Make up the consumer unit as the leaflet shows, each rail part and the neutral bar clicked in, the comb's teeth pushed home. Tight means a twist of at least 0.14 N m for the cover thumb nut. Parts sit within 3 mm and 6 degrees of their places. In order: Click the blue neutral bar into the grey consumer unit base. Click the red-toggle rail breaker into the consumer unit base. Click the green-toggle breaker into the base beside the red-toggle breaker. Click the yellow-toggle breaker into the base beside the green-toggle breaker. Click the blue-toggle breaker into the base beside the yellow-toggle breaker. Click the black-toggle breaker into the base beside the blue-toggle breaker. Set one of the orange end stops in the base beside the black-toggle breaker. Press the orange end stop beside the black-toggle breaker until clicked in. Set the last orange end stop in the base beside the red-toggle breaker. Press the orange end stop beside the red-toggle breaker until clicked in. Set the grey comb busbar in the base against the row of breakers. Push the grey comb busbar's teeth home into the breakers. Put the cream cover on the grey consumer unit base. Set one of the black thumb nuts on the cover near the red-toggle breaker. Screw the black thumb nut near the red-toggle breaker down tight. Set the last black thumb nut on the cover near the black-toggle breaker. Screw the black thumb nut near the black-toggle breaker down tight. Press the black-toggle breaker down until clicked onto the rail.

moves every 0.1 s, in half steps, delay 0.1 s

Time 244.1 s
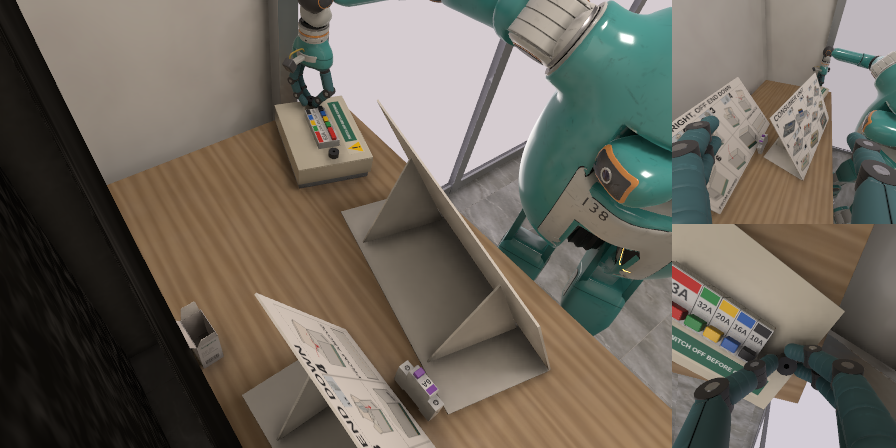C551 R498668472500600499424500565009t500486644i512508645m488517647e562616510 L606584294428539557562500578126t500575645i512426647m488426647e691617285

R502500502498618498500i500489495m500481493
R504500503498618498500
R504500503500616498500t500518491
R506500501500600498500
R506500501498554498500
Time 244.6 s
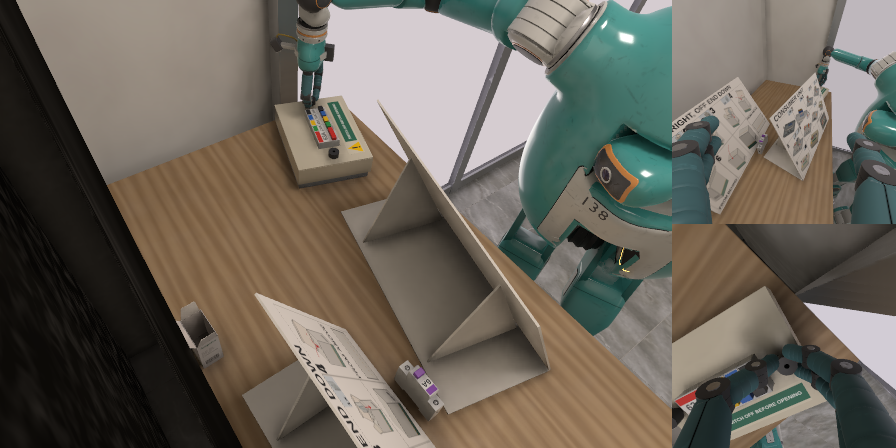C551 R497668473500600500523500597008t500487644i512507645m488517647e562621509 L606584294428539557562500578126t500575645i512426647m488426647e691617286

R506500499
hold
hold
R502498500500500500500
hold
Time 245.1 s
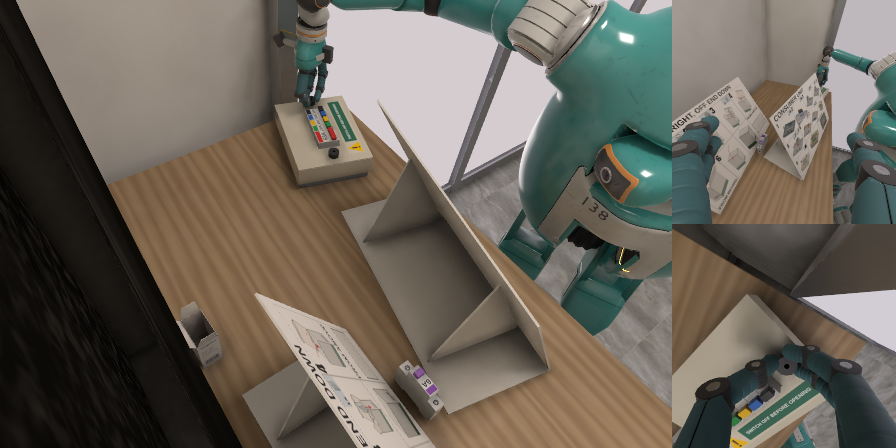C551 R497668473500600499538501593007t500487644i512506645m488517647e562622508 L606584294428539557562500578126t500575645i512426647m488426647e691617286

R502500498i500492496m500480492
hold
R500500500500500500500
hold
hold
hold
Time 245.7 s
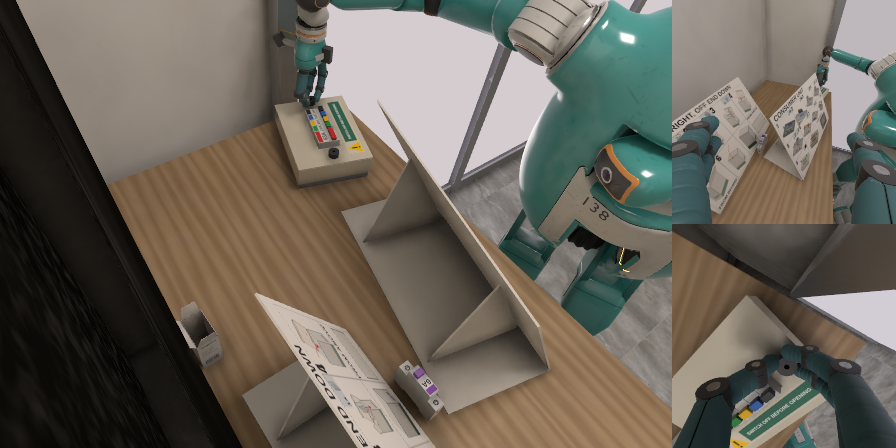C551 R497668473500600500538500592007t500487644i512505644m488517647e561622508 L606584294428539557562500578126t500575645i512426647m488426647e691617286

Rt500515494i500495498m500484494
R504498499500498500500t500506498i500498499m500494498
R507498497t500499500i500501500m500501500
R507500497t500498500i500502500m500502500
Rt500497500i500503500m500503500
Rt500497500i500503500m500503500
hold
